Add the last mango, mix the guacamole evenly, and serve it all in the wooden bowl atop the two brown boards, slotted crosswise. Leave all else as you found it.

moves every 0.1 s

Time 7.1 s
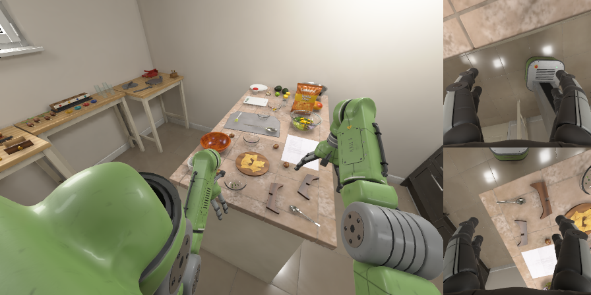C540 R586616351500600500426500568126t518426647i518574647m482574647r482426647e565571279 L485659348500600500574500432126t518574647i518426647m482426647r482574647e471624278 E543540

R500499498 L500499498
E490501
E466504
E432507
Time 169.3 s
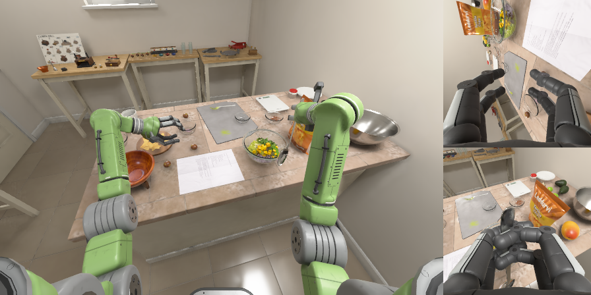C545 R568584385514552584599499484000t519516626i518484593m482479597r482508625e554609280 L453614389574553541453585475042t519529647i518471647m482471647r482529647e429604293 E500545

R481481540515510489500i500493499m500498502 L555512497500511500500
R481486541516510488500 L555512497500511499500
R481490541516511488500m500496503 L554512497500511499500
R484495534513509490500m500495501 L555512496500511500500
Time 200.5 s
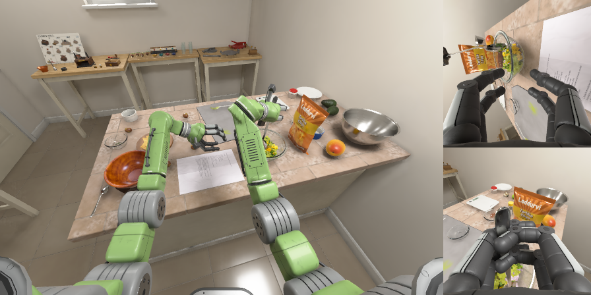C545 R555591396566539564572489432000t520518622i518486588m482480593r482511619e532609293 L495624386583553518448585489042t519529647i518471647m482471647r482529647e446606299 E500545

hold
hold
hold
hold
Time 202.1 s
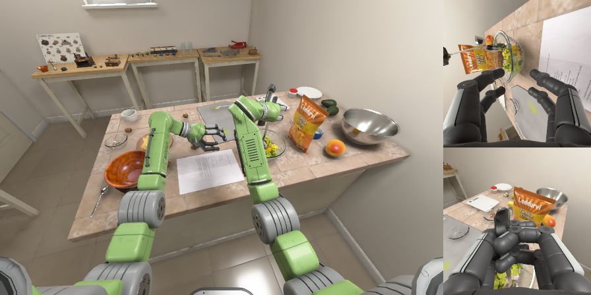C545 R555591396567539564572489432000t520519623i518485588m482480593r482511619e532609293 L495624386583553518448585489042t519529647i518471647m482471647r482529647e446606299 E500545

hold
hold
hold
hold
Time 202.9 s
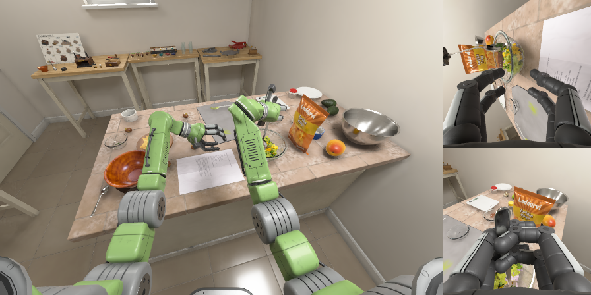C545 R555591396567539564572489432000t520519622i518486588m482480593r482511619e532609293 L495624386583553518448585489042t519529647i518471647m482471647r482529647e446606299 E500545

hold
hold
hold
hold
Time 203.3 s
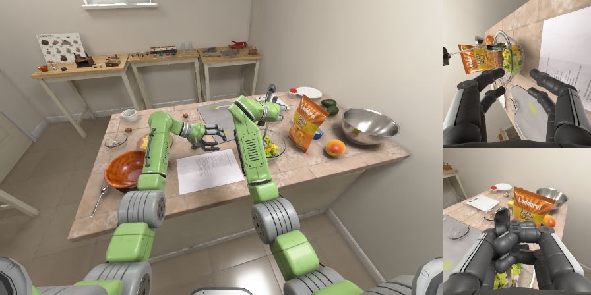C545 R555591396567539564572489432000t520519623i518485588m482480593r482511619e532609293 L495624386583553518448585489042t519529647i518471647m482471647r482529647e446606299 E500545

hold
hold
hold
hold
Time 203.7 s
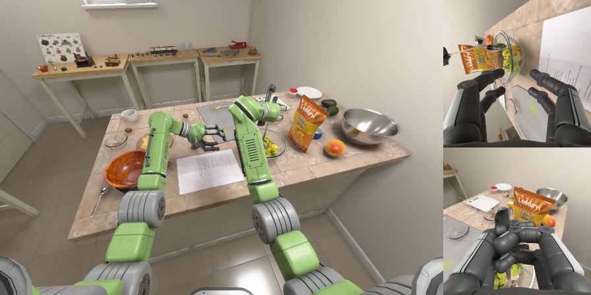C545 R555591396567539564572489432000t520519622i518486588m482480593r482511619e532609293 L495624386583553518448585489042t519529647i518471647m482471647r482529647e446606299 E500545

hold
hold
hold
hold
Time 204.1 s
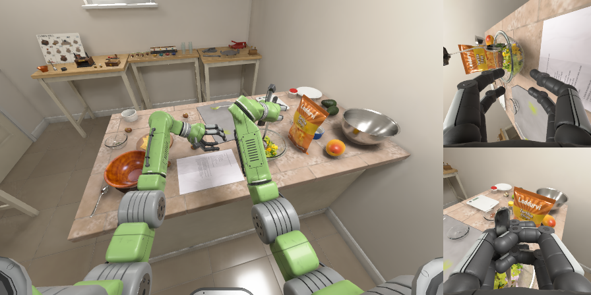C545 R555591396566539564572489432000t520519622i518486588m482480593r482511619e532609293 L495624386583553518448585489042t519529647i518471647m482471647r482529647e446606299 E500545

hold
hold
hold
hold
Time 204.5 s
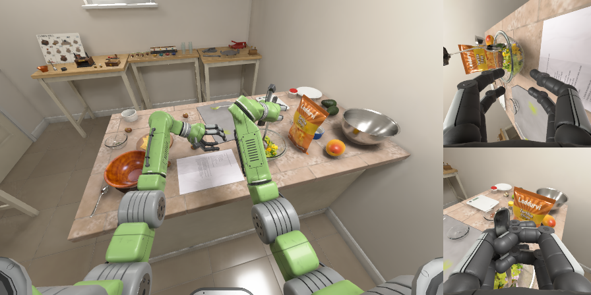C545 R555591396567539564572489432000t520519623i518485587m482480593r482511619e532609293 L495624386583553518448585489042t519529647i518471647m482471647r482529647e446606299 E500545

hold
hold
hold
hold
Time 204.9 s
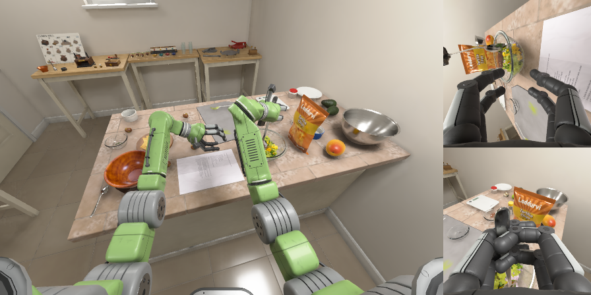C545 R555591396567539564572489432000t520519622i518486588m482480593r482511619e532609293 L495624386583553518448585489042t519529647i518471647m482471647r482529647e446606299 E500545

hold
hold
hold
hold
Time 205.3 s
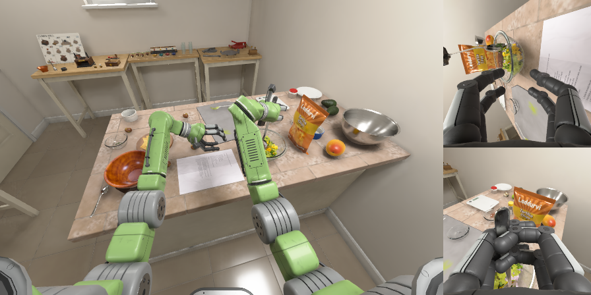C545 R555591396566539564572489432000t520519622i518486588m482480593r482511619e532609293 L495624386583553518448585489042t519529647i518471647m482471647r482529647e446606299 E500545

hold
hold
hold
hold
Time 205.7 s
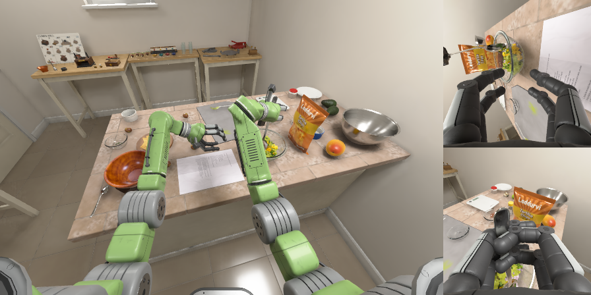C545 R555591396567539564572489432000t520519623i518485587m482480593r482511619e532609293 L495624386583553518448585489042t519529647i518471647m482471647r482529647e446606299 E500545

hold
hold
hold
hold
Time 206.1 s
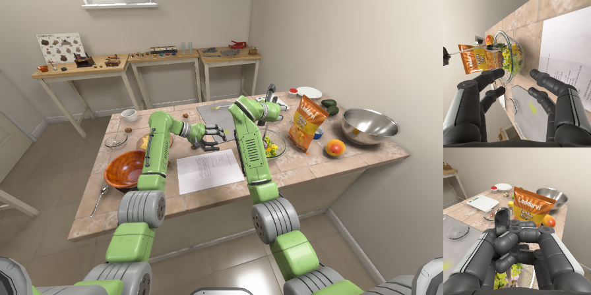C545 R555591396566539564572489432000t520519622i518486588m482480593r482511619e532609293 L495624386583553518448585489042t519529647i518471647m482471647r482529647e446606299 E500545

hold
hold
hold
hold
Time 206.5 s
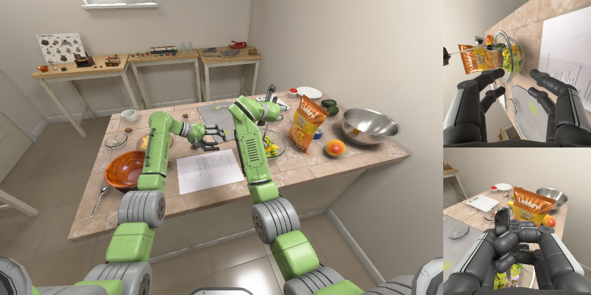C545 R555591396566539564572489432000t520519622i518486588m482480593r482511619e532609293 L495624386583553518448585489042t519529647i518471647m482471647r482529647e446606299 E500545

hold
hold
hold
hold
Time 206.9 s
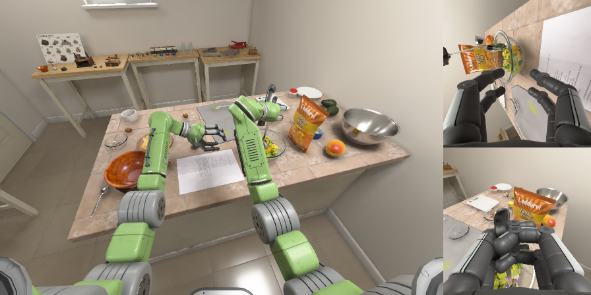C545 R555591396567539564572489432000t520519623i518485587m482480593r482511619e532609293 L495624386583553518448585489042t519529647i518471647m482471647r482529647e446606299 E500545

hold
hold
hold
hold
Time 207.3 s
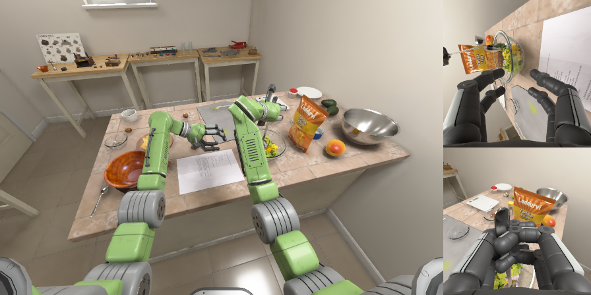C545 R555591396566539564572489432000t520519622i518486588m482480593r482511619e532609293 L495624386583553518448585489042t519529647i518471647m482471647r482529647e446606299 E500545

R502513496501503498500
R503527494501505497500
R503532496501503497500
R502528500502500497500
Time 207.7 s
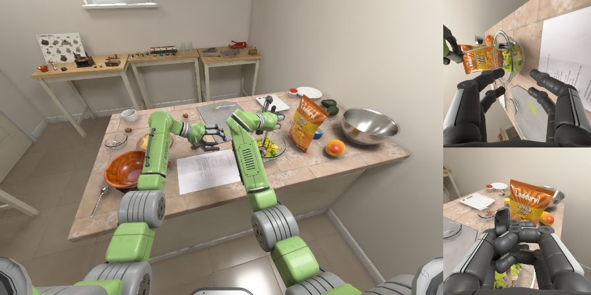C545 R556601395571535562569487428000t520519622i518486588m482480593r482511619e532614291 L495624386583553518448585489042t519529647i518471647m482471647r482529647e446606299 E500545

R501524504502500497500
R501520508503500497500
R503515513504499497500
R506511518505499496500
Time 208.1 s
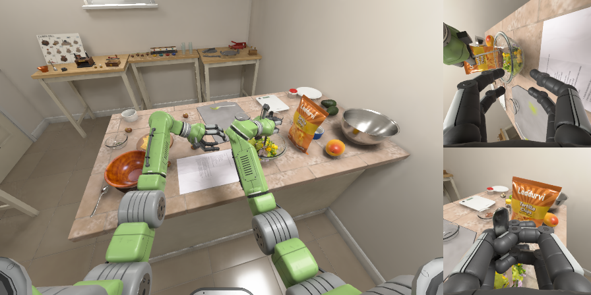C545 R557608400572529564569488428000t520518624i518485588m482481592r482511618e533617290 L495624387583553518448585489042t519529647i518471647m482471647r482529647e446606300 E500545

R510506523508500495500
R514500525510500495500i500495501m500497503
R516491526509499496500i500493499m500495501r500507492
R515481524i500492498m500494499
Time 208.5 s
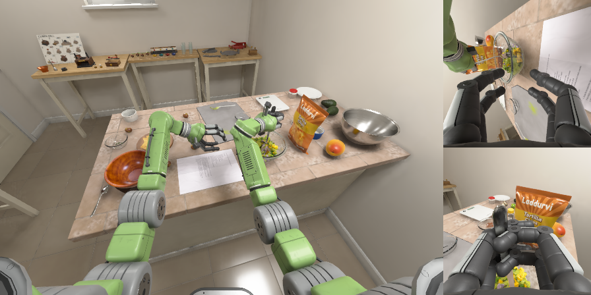C545 R563606410573520566568489428000t520517624i518485588m482483589r482514617e534616295 L495624387583553518448585489042t519529647i518471647m482471647r482529647e446606300 E500545

R509467514504499499500m500494499
R501457502503498500500r500506492
R496458495505498499500i500494500m500493498r500507490
R497465496508499497500i500495502m500497504
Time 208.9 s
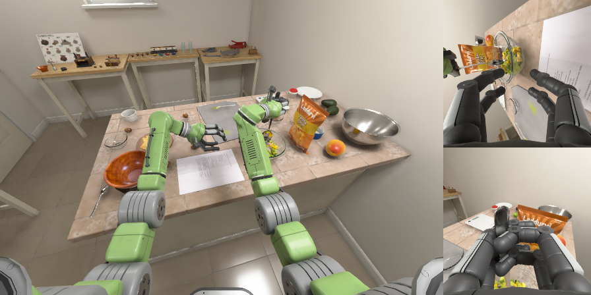C545 R563590411571516568570491429000t520518622i518485588m482481589r482512617e534610299 L495624386583553518448585489042t519529647i518471647m482471647r482529647e446606299 E500545

R503478508510499497500i500495502r500509489
R508493520510499497500i500495502m500498505r500509488
R505520516507499497500
R498541505505499497500i500493499m500497504
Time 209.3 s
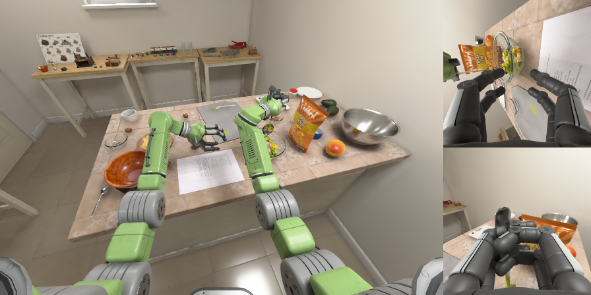C545 R565592418571504570570497429000t520519622i518486587m482481590r482512617e535611301 L495624386583553518448585489042t519529647i518471647m482471647r482529647e446606299 E500545

R496542498502499499500i500493499m500497503
R497528497499499500500
R499518496497500501500i500494500m500497504
R500514494496500502500i500495501
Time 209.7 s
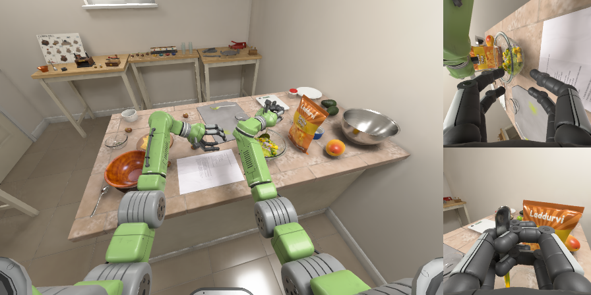C545 R563603417570506571571496430000t520519622i518486588m482481589r482512617e535616299 L495624386583553518448585489042t519529647i518471647m482471647r482529647e446606299 E500545

R499512489495500502500i500493499m500497503
R498511482494500502500i500493498m500496502
R494508475492501503500m500497504
R490504472490501504500m500498504r500510487
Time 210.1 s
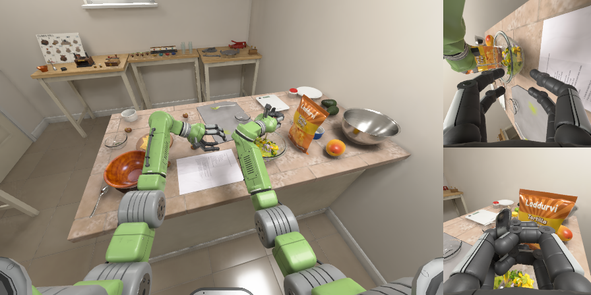C545 R561608408570516569571493430000t520520620i518487586m482480591r482510618e535619293 L495624386583553518448585489042t519529647i518471647m482471647r482529647e446606299 E500545

R487494473492494503500
R487483477495485501500t500509491i500494500m500498506
R492466490498483500500t500511488i500493499
R497456505499485500500t500511486
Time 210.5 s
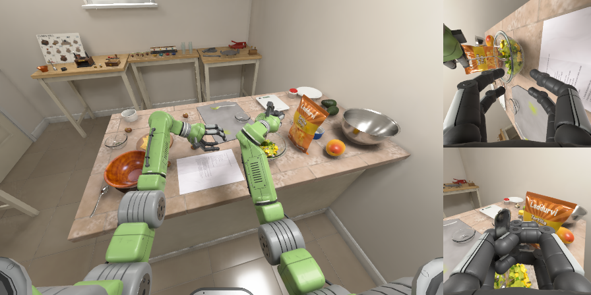C545 R557599403556520581583490445000t520522620i518487586m482480592r482511617e537622285 L495624386583553518448585489042t519529647i518471647m482471647r482529647e446606299 E500545

R499457522502486502500
R498467534506486503500m500498505
R494479539510486503500m500497504
R490493536512487502500
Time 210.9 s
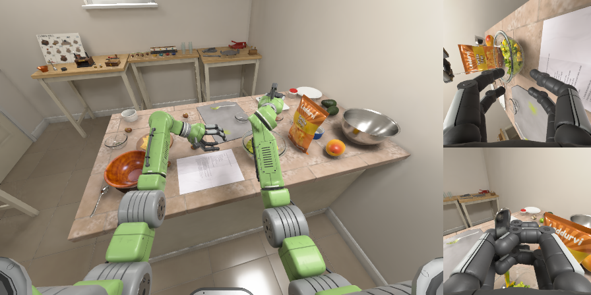C545 R554587418538512592593498462000t520522619i518487586m482481591r482512617e540616292 L495624386583553518448585489042t519529647i518471647m482471647r482529647e446606299 E500545

R491519520511490502500
R495542503507493501500
R498542496502496500500
R500529497499499500500m500497504
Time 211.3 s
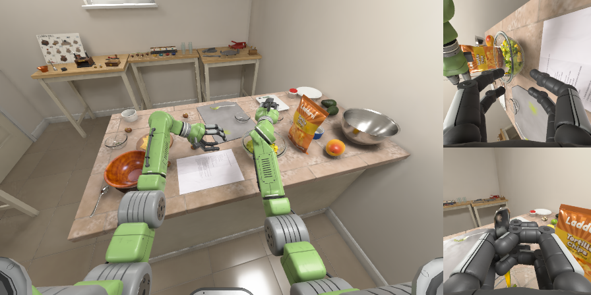C545 R552600421530506595595501470000t520521620i518487586m482481590r482512617e541622289 L495624386583553518448585489042t519529647i518471647m482471647r482529647e446606299 E500545

R500518499498500499500m500496503r500508489
R501515498497500499500m500496502
R505512491496500499500m500495500
R508512482495501498500m500494499
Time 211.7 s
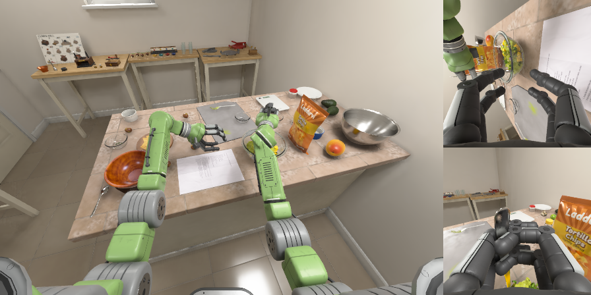C545 R553607418529512595596496471000t520521619i518487586m482481591r482512617e542624287 L495624386583553518448585489042t519529647i518471647m482471647r482529647e446606299 E500545

R511509475493502497500m500495501e503511487 Le500498501
R512503472491501496500i500494500m500498505e504508487
R511494472492494497500i500493499e508504485
R508483477496486498500i500494499m500498505r500510487
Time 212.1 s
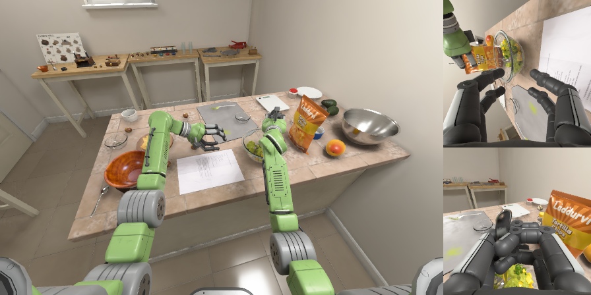C545 R557606407525520595597490476000t520523618i518488585m482480592r482511618e545627279 L495624386583553518448585489042t519529647i518471647m482471647r482529647e446605299 E500545

R501467489499483499500m500498505
R493457503500484500500
R483457516501485503500
R474465523502485506500
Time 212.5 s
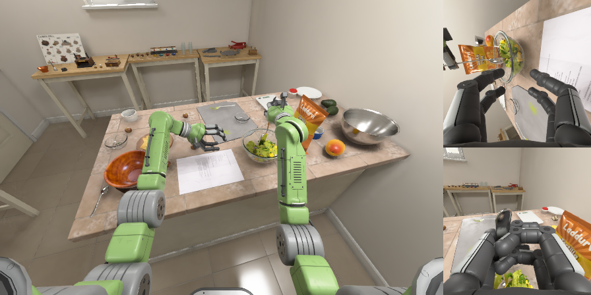C545 R552591411502519598600492499000t520523618i518488585m482480591r482511618e548622283 L495624386583553518448585489042t519529647i518471647m482471647r482529647e446605299 E500545

R466478524505486509500
R464493519507488511500
R477519509506490509500
R493540501504493505500
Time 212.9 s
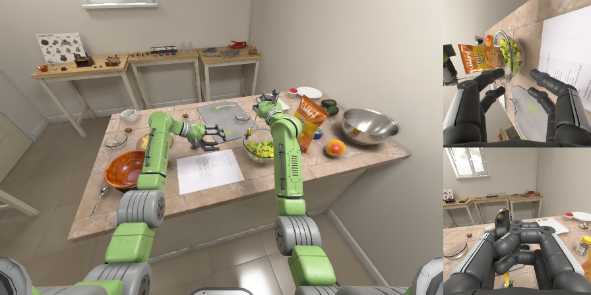C545 R540593417485511598599504515000t520522619i518487585m482481591r482512617e548621287 L495624386583553518448585489042t519529647i518471647m482471647r482529647e446605299 E500545

R501541499502496502500
R501529500500499499500m500497503
R500520500499500498500i500493498m500495501r500508489
R502515499499500498500m500494500
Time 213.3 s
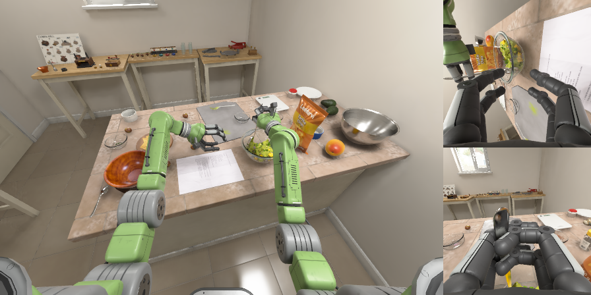C545 R541604418483511598598501517000t520522619i518487585m482482590r482513617e548625285 L495624387583553518448585489042t519529647i518471647m482471647r482529647e446605299 E500545

R508512494498501497500i500493498m500493498
R515512489497501495500
R522508488497501493500m500493498
R526502488497500491500i500494500m500498505
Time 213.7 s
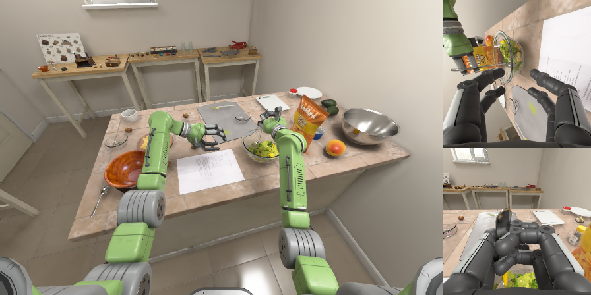C545 R549608413485517597598493517000t520522618i518488585m482480591r482510618e551627281 L495624386583553518448585489042t519529647i518471647m482471647r482529647e446605299 E500545

R528493488497497493500i500493498r500510487
R525482489498493496500i500493499m500499506
R511466493499492498500i500494499
R495456498500492499500
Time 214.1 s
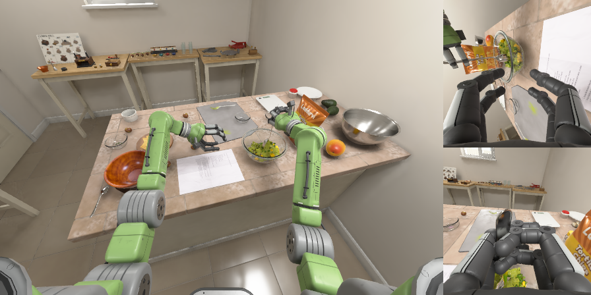C545 R555599410477519595596489525000t520523618i518488584m482480591r482511618e555624282 L495624386583553518448585489042t519529647i518471647m482471647r482529647e446605299 E500545

R478458501499493502500r500511487
R466468500497493506500
R462483496496493509500m500498505
R465497492497494511500m500497504
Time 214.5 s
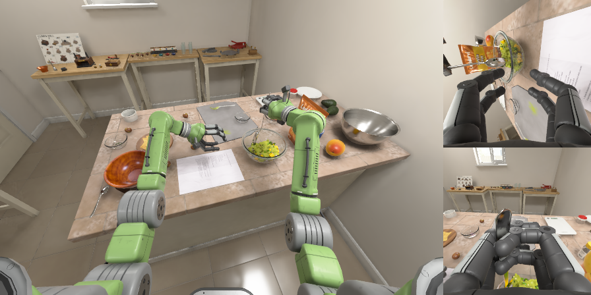C545 R541588410466520592594500535000t520523618i518488584m482481591r482512618e554618288 L495624386583553518448585489042t519529647i518471647m482471647r482529647e446605299 E500545

R479502493498497508500m500497503
R493500496m500496503
Rm500496502
R501499499500499500500m500495501
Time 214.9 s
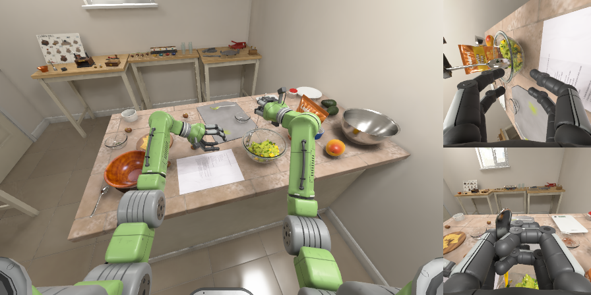C545 R537589409463519591593505537000t520523618i518488584m482481591r482512618e552618287 L495624386583553518448585489042t519529647i518471647m482471647r482529647e446605299 E500545

hold
hold
hold
hold
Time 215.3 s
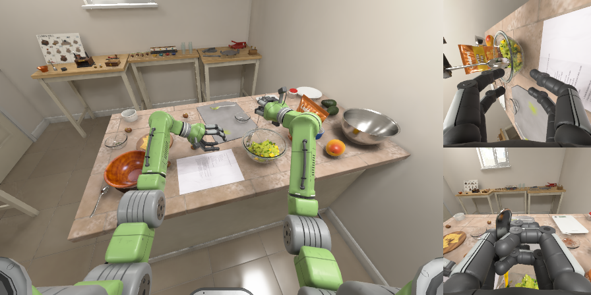C545 R538589409463519591593505537000t520523618i518488585m482481591r482512618e553618287 L495624386583553518448585489042t519529647i518471647m482471647r482529647e446605299 E500545

R499499499
hold
R499499499
hold
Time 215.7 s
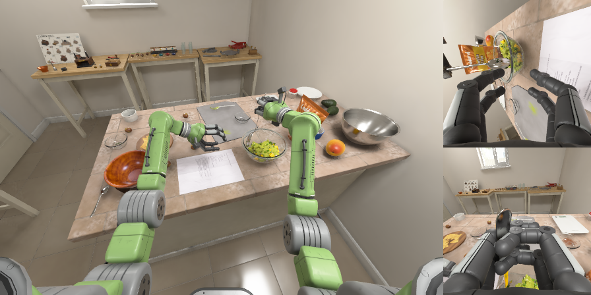C545 R537589409463519591593505537000t520523618i518488585m482481591r482512618e553618287 L495624386583553518448585489042t519529647i518471647m482471647r482529647e446605299 E500545

hold
hold
hold
hold
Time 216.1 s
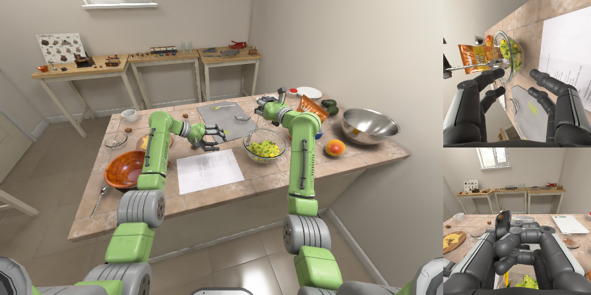C545 R537589409463519591593505537000t520523618i518488584m482481591r482512618e553618287 L495624386583553518448585489042t519529647i518471647m482471647r482529647e446605299 E500545

hold
hold
hold
hold
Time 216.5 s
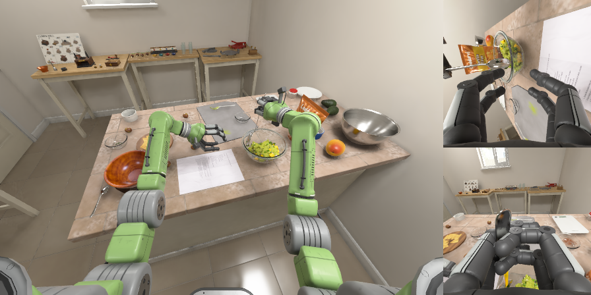C545 R537589409463519591593505537000t520523618i518488584m482481591r482512618e553618287 L495624386583553518448585489042t519529647i518471647m482471647r482529647e446605299 E500545

hold
hold
hold
hold
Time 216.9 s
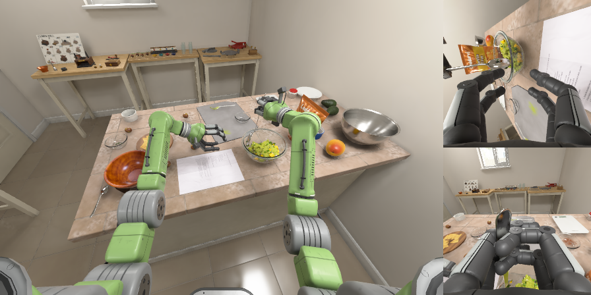C545 R537589409463519591593505537000t520523618i518488584m482481591r482512618e553618287 L495624386583553518448585489042t519529647i518471647m482471647r482529647e446605299 E500545

hold
hold
hold
hold
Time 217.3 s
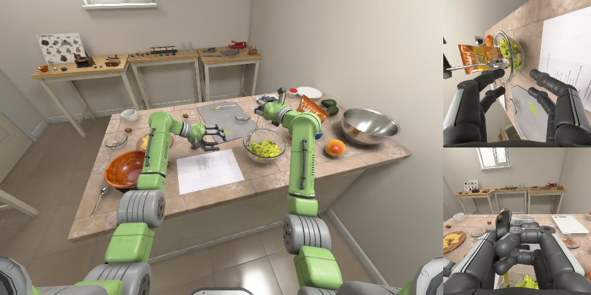C545 R537589409463519591593505537000t520523618i518488584m482481591r482512618e553618287 L495624386583553518448585489042t519529647i518471647m482471647r482529647e446605299 E500545

hold
hold
hold
hold
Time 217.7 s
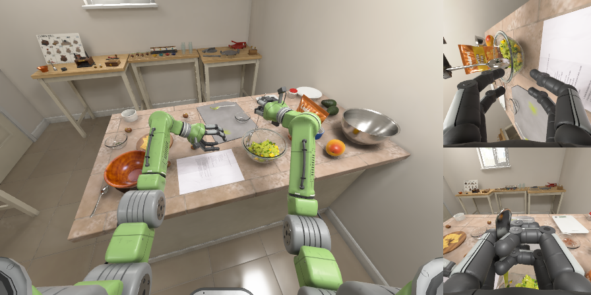C545 R537589409463519591593505537000t520523618i518488584m482481591r482512618e553618287 L495624386583553518448585489042t519529647i518471647m482471647r482529647e446605299 E500545

hold
hold
hold
hold
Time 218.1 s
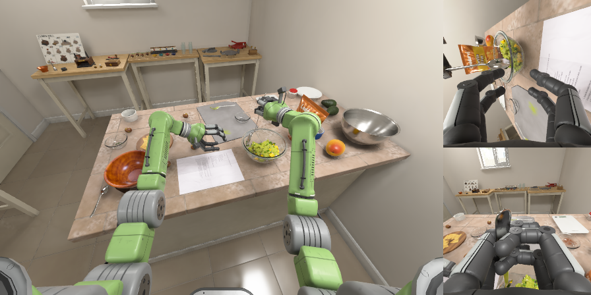C545 R537589409463519591593505537000t520523618i518488584m482481591r482512618e553618287 L495624386583553518448585489042t519529647i518471647m482471647r482529647e446605299 E500545

hold
hold
hold
R498519505495497499500
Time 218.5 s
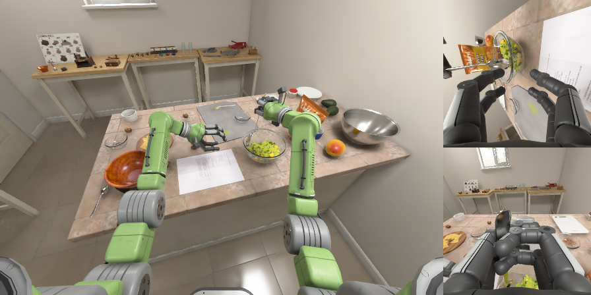C545 R537590409462520591593505537000t520523618i518488584m482481591r482512618e553618287 L495624386583553518448585489042t519529647i518471647m482471647r482529647e446605299 E500545

R497538510491495497500
R498538509496497497500
R499529505502500498500
R500521502504501499500
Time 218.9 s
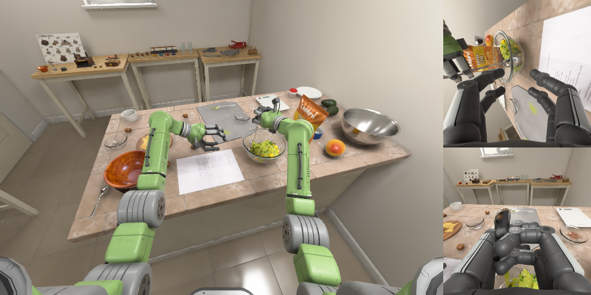C545 R537605413460525588591502541000t520523618i518488584m482481591r482512617e553620288 L495624386583553518448585489042t519529647i518471647m482471647r482529647e446605299 E500545

R503513501504501498500
R510509500503500496500i500494500m500497504
R516509500503500494500i500493499
R524506501502501492500
